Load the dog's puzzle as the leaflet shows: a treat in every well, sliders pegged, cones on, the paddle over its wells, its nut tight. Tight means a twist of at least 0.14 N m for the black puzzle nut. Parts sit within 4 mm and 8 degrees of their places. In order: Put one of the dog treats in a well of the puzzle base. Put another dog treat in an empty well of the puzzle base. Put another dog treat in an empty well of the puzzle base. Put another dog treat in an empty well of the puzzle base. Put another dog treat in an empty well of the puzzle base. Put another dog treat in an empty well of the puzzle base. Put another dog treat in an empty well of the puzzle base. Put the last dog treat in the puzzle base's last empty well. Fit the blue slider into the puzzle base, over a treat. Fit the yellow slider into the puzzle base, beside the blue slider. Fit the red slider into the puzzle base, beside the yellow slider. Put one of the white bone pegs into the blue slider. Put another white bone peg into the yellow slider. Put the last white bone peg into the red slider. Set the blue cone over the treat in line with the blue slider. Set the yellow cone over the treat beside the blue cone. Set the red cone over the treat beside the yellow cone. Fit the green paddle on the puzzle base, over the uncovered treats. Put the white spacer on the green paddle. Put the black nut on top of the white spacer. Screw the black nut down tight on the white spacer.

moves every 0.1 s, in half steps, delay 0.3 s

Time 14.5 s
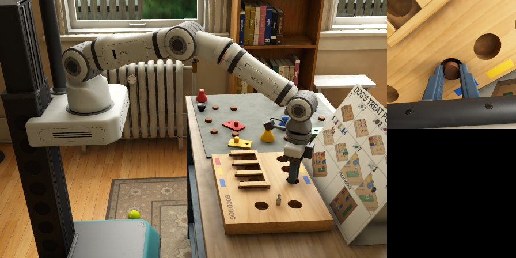C527 R572679521500600500545500590022e502591562

hold
hold
hold
hold
hold
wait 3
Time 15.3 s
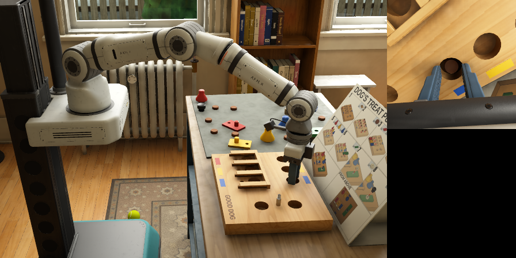C527 R572679521501600500545500590031e502591562

hold
R507504497
R506504495
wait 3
R504480502500498500510
R497460513
R480460545500492500500
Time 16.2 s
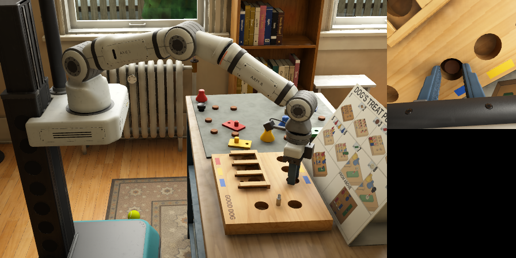C527 R572679521501600500545500590031e502591562

R459478577501488502500
R449492593500486503500
R444500596500484503500
R444506596501484502500
R444506596501484502500
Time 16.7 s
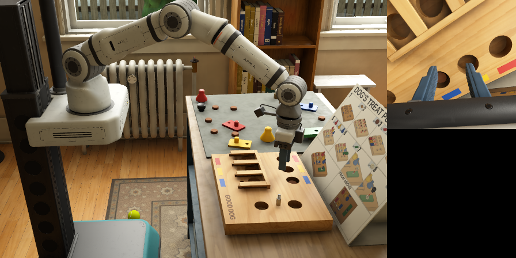C527 R565672533501600500539500592041e498576567

R444504596501484502500
R444504596501484502500
R444504596501484502500
R445504598501484502500
R445506598501484502500
